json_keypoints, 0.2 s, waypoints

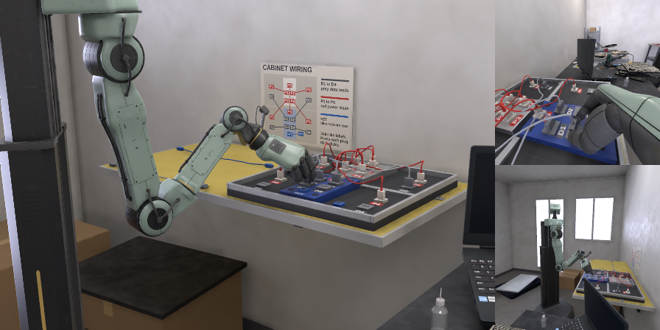R 578 140 76, 49 37 -79, 60 -80 0, 7, tips 20 39 148, 21 75 151, 8 54 76, -13 51 67. Base. Camera 161 -1481 531, 15 96 -24, 99 -16 -2
{"arm": {"points": [518.6, 95.6, 170.6, 569.9, 150.8, 76.3, 586.1, 129.2, 76.2], "thumb": [19.8, 38.8, 148.1], "index": [21.3, 75.5, 150.8], "middle": [8.2, 54.3, 76.1], "ring": [-13.4, 51.3, 67.4]}, "base": [0.0, 0.0, 0.000]}

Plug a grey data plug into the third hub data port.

{"arm": {"points": [520.5, 96.0, 159.8, 573.0, 148.7, 65.1, 585.1, 132.8, 65.1], "thumb": [24.6, 77.9, 130.3], "index": [28.6, 34.6, 130.9], "middle": [8.2, 54.4, 75.3], "ring": [-13.5, 51.3, 67.2]}, "base": [-0.1, 0.0, 0.000]}
